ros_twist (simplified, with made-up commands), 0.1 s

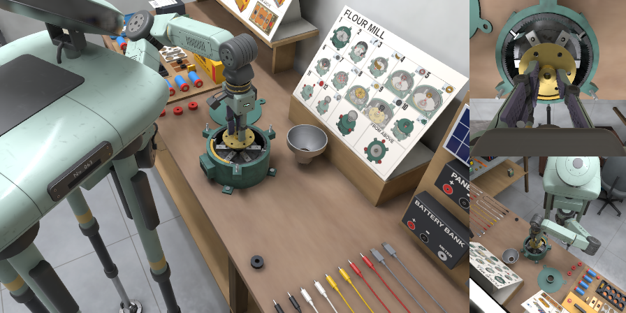R 452 -181 940, 0 0 -100, -49 -87 0, 26. Base. Camera -224 -598 1651, 59 38 -71, 53 -85 0

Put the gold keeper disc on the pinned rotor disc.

twist: {linear: {x: 0.009, y: 0.005, z: -0.045}, angular: {x: 0.00, y: 0.00, z: 0.00}}
gripper: {position: 0.000}
cmd_vel: {linear: {x: 0.000, y: 0.000}, angular: {z: 0.00}}
